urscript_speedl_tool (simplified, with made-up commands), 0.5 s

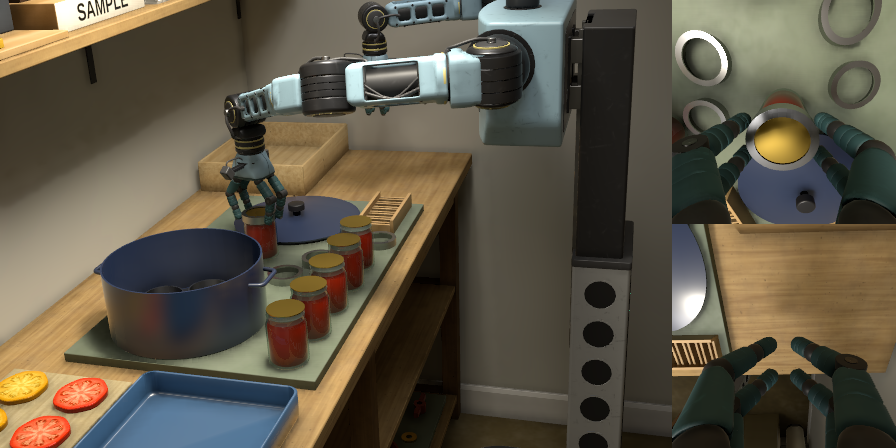R 67 569 2196, 0 100 0, 31 0 95, 13, tips 19 -14 131, 19 14 131, -19 14 131, -19 -14 131. L -202 663 1762, 2 100 0, -83 1 55, 59, tips 20 36 130, 19 -39 131, -19 -39 131, -19 37 131. Base. Camera 777, -2 37 93, 100 6 0

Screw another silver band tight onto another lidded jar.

right: speedl(in_tool([-0.002, 0.000, -0.001, 0.00, 0.00, 0.00]), a=5)
right: rq_move(227)
right: set_thumb([0.000, 0.000, 0.000])
right: set_index([0.000, 0.000, 0.000])
right: set_middle([0.000, 0.000, 0.000])
right: set_ring([0.000, 0.000, 0.000])
left: speedl(in_tool([-0.026, -0.030, -0.114, 0.00, 0.00, -0.57]), a=5)
left: rq_move(112)
left: set_thumb([-0.002, 0.002, 0.001])
left: set_index([0.000, 0.002, 0.000])
left: set_middle([0.000, 0.000, 0.000])
left: set_ring([0.000, 0.000, 0.000])
set_base([0.000, 0.000, 0.000])
